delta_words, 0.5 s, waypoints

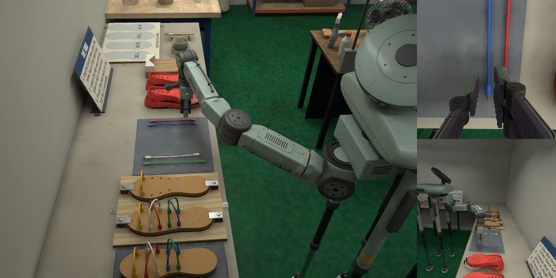R -70 952 1247, -3 100 -1, -9 1 100, 18. Base. Camera 1027, 2 66 75, 100 -3 0

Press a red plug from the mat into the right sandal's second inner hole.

R right 8 down 24 away 29 tipaway 1 tipright 5 B500500500
